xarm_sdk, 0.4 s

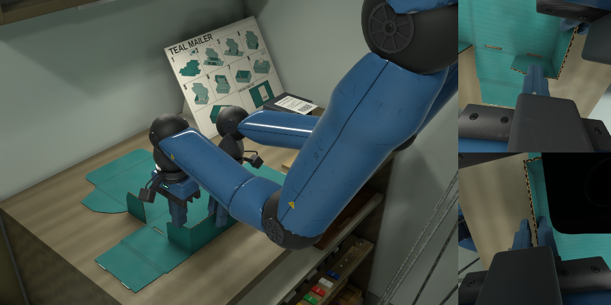R 494 60 56, -3 31 -95, 100 -2 -4, 14. L 535 137 82, 2 -5 -100, -100 3 -2, 0. Base. Camera -90 706 774, 55 -65 -53, -77 -64 -1
right.set_servo_cartesian([493.7, 60.3, 55.5, -177.3, -17.8, 87.8])
right.set_gripper_position(125)
left.set_servo_cartesian([534.8, 137.2, 81.9, -178.6, -3.0, -91.8])
left.set_gripper_position(0)
base.move(0.0, 0.0, 0.0)

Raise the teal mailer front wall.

right.set_servo_cartesian([494.9, 60.3, 19.5, -177.2, -17.8, 87.8])
right.set_gripper_position(88)
left.set_servo_cartesian([528.5, 138.6, 76.2, -179.4, -3.0, -91.8])
left.set_gripper_position(4)
base.move(0.2, 0.1, 0.0)
